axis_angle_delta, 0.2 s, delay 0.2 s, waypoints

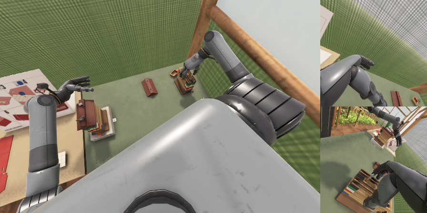R 392 -461 141, 3 0 -100, 25 97 0, 70, tips 16 3 124, 27 90 125, 6 90 125, -13 40 63. L 616 88 211, -9 -91 -39, -97 -2 25, 96, tips 17 13 122, 29 -106 123, 6 -107 125, -18 -107 121. Base. Camera 100 -34 692, 35 -24 -91, -57 -83 0

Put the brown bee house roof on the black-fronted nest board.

right position: 0.3 0.4 1.5; rotation: 0.41 0.78 0.47 0.4; gripper: 7.1; thumb: 0.0 0.0 0.0; index: 0.0 0.0 0.0; middle: 0.0 0.0 0.0; ring: 0.0 0.0 0.4
left position: 0.0 0.0 0.0
base: 0.0 0.0 -0.1
